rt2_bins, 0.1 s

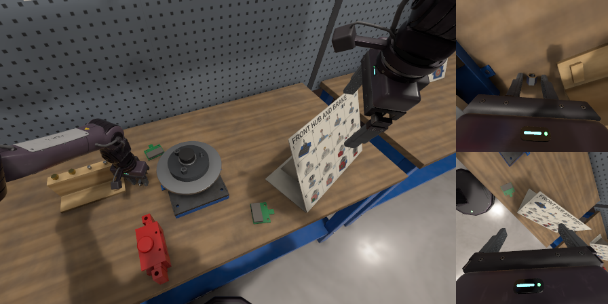R 444 -234 454, 29 0 -96, 94 -19 28, 110. L 562 337 17, 7 -1 -100, 10 100 -1, 38. Base. Head 0 50. Camera 133 0 719, 63 0 -77, 0 -100 0

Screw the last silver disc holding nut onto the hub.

0 128 128 128 128 128 128 0 128 128 135 128 128 128 167 128 128 128 128 128
